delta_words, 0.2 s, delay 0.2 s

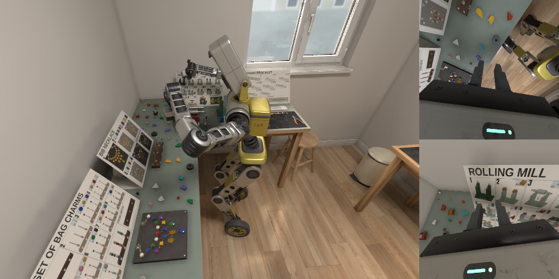R -206 615 1607, -32 65 69, 91 0 41, 28. L -158 560 782, 0 100 1, 92 -1 39, 24. Base. Camera 877, -1 63 78, 100 1 0

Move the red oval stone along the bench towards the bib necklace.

R right 0 L near 1 B605506561
